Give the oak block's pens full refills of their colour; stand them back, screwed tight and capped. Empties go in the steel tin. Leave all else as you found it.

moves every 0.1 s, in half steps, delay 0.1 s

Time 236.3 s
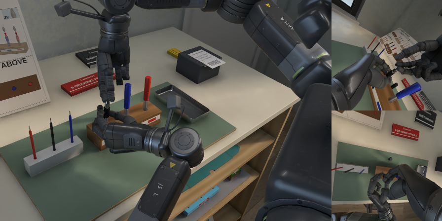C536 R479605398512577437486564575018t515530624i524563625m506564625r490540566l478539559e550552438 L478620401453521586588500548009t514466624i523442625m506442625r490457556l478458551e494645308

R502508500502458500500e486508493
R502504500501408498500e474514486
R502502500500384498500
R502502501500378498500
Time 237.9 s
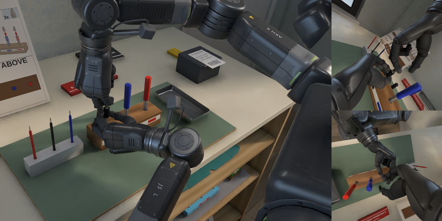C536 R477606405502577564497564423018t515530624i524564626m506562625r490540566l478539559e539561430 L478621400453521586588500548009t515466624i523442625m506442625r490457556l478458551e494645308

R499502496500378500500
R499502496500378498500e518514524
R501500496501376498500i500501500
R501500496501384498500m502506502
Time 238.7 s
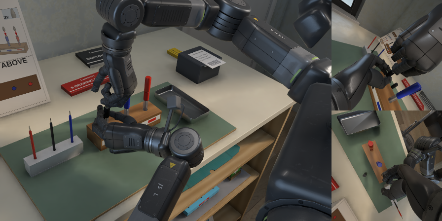C536 R474606403439577520573564476018t515530624i524563625m506563625r490540566l478539559e545565438 L478620400453521586588500548009t514466624i523442625m506442625r490457556l478458551e494645308

Ri499502500
R502496500m501507502
R502486500
R501478498
R503474497i499499500m501504501
R504478499499524496500i499499500m501501500e495480489
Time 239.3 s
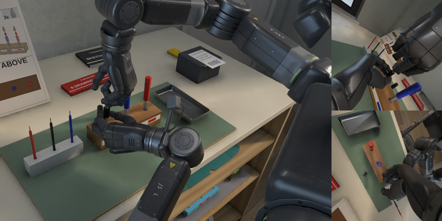C536 R474604403439577520573564476021t515530624i524565626m507568627r490540566l478539559e545564438 L478620400453521586588500548009t514466624i523443625m506442625r490457556l478458551e494645308

R502488501493568489500i500499500m500498500e480484476
R500496500487604483500m499495499e474492471
R502500500483618482500i501499500
R504500501480618486500
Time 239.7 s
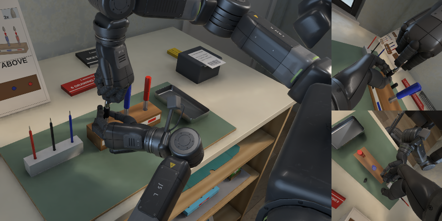C536 R475602404457582538561557446021t515530624i523564625m507567627r490540566l478539559e542561434 L478620400453521586588500548009t514466624i523442625m506442625r490457556l478458551e494645308

R506500500478618493500m500498499e504508509
R506500500477618498500
R506500499476620502500e535500534
R504500499475620508500
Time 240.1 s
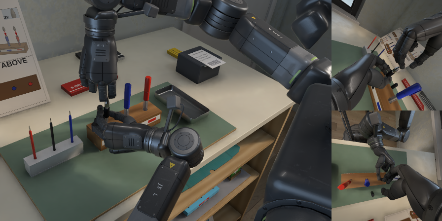C536 R477603404499590543502543410018t515530624i524563626m507563625r490540566l478539559e543563435 L478620400453521586588500548009t514466624i523442625m506442625r490457556l478458551e494645308

R503498497478620512500
R503500497481616515500e561496545
R503498497485612520500
R503496495489608521500e554472526
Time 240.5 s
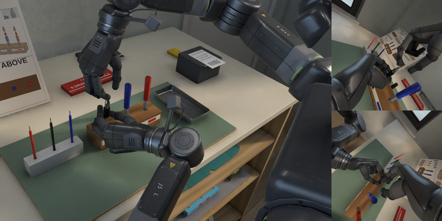C536 R479603403520596519429527435018t515530624i524563626m507563625r490540566l478539559e553562444 L478620400453521586588500548009t514466624i523442625m506442625r490457556l478458551e494645308

R502496493493606522500
R500498494498604523500
R499498496500604525500
R499498496503604522500
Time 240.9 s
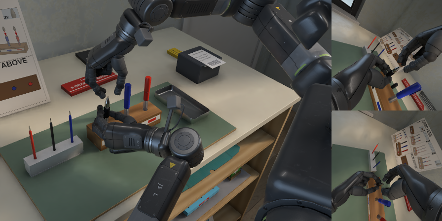C536 R479603402511599502401511500018t515530624i524563626m507563625r490540566l478539559e562556447 L478620400453521586588500548009t514466624i523442625m506442625r490457556l478458551e494645308

R499496496506606515500
R499496496504614507500
R499498496502618501500
R499498496502620500500e419484417
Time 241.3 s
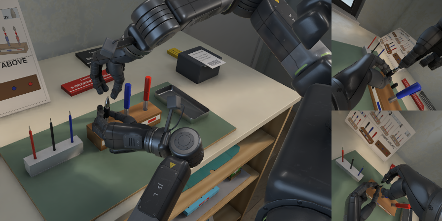C536 R478603402500600500427500569018t515530624i524563626m507563625r490540566l478539559e554549439 L478620400453521586588500548009t514466624i523442625m506442625r490457556l478458551e494645308

R501498496501620498500e430476408
R503498495500620498500e443460397
R503506497500620500500e446474400
R500512498502618501500
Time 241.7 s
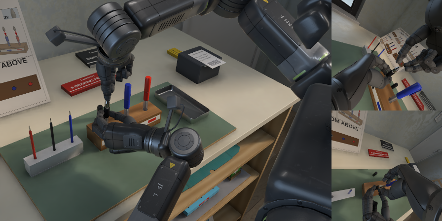C536 R478604402500600500502500600018t515530624i524563626m507563625r490540566l478539559e541543421 L478621400453521586588500548009t515466624i523442625m506442625r490457556l478458551e494645308

R501526498502586500500e455548468
R502534500500542498500
R502528500
R502514500
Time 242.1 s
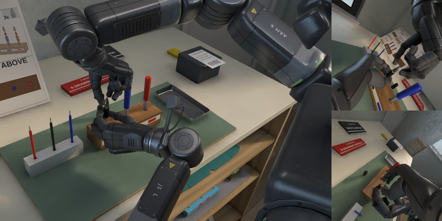C536 R478608402500600501558499581018t515530624i524563626m507563625r490540566l478539559e532548412 L477621400453521586588500548009t515466624i523442625m506442625r490457556l478458551e494645308

R503504497
hold
hold
Rt500501500i500498500m500499500
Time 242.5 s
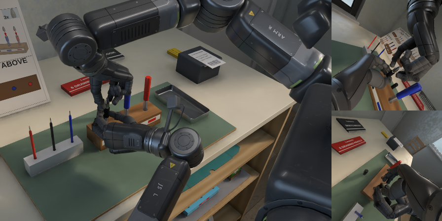C536 R478611401501600500559500581018t515530624i524563626m507563625r490540566l478539559e532549412 L478620400453521586588500548009t515466624i523442625m506442625r490457556l478458551e494645308

Rt500505500i500495500m500495500
Ri500494500
Rt500505500i500494500m500495500
Rt500505500i500494500m500495500
Rt501500500i500494500m500495500
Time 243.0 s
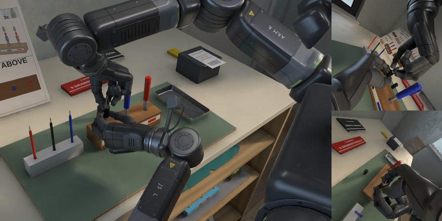C536 R478611401501600500559500581008t515534625i524557626m507558625r490540566l478539559e532549413 L478620400453521586588500548009t515466624i523442625m506442625r490457556l478458551e494645308

Ri499499500m500495500
Rt500504499i499497499m500499500
Rt500510497i499496498m499499498r500500499l501500499
R502498500500494500500t501514496i499493497m499497497r500500497l501500497
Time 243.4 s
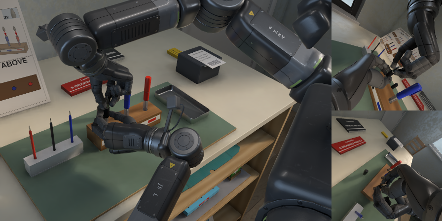C536 R478611401501600500559500581005t515534625i524555626m507554626r490540566l478539559e532549413 L477620400453521586588500548009t515466624i523442625m506442625r490457556l478458551e494645308

R502498500500458500500t501510497i499494498m499497498e519468503
R502498500500420500500r500500497
R504496501500398500500r500500497l500500498e546456536 Lt502482494
R504498501500394500500t502509497i498494498l500500498e552478559
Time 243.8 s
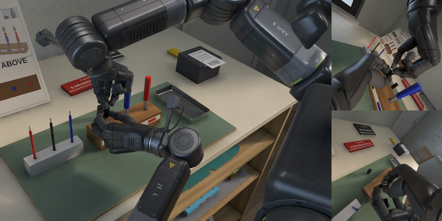C536 R478611401500600500534500594002t514537624i525554626m506553624r490540563l479539557e535544414 L478620400453521586588500548009t515466624i523442625m506442625r490457556l478458551e494645308

R502498501500392500500t502510497r500500497l501501498
R502498500500394500500t502511496i498493497m500497499r500500497l501501498
R502498500498394500500l500501498
R502498500498394500500t501511497r500501498l500500498e568518576
